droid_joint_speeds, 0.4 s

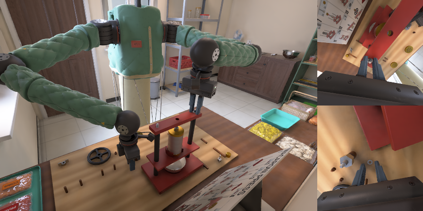R joints 77 48 -98 103 77 -75 -37, 753 -234 39, 0 0 -100, 100 7 0, 26. L joints 81 28 -78 98 83 -98 12, 785 14 271, 0 0 -100, -84 -55 0, 15. Torso joints 731. Base. Camera 1212 -306 571, -81 33 -49, 36 93 3

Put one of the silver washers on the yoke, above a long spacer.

[-0.05, -0.03, -0.01, -0.04, -0.04, 0.04, 0.00, 0.76, 0.00, 0.00, 0.00, -0.01, 0.00, 0.00, 0.00, 0.75, 0.000, 0.000, 0.000, 0.000]
